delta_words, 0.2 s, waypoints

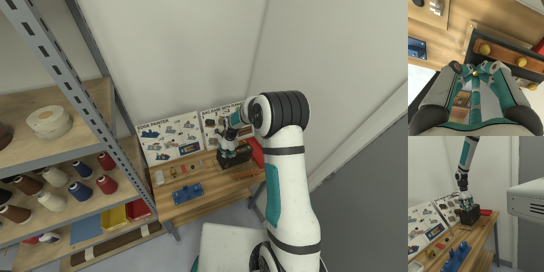R 137 785 561, 0 100 0, 97 0 -23, 12, tips 0 -14 146, 14 -4 145, 8 11 145, -8 11 145, -13 -4 145. Base. Camera 953, 0 75 67, 100 0 0

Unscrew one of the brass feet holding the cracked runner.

R right 0 ccw 26 close 12t500504498i496500498m498496498r502497498l505502497 B500500500
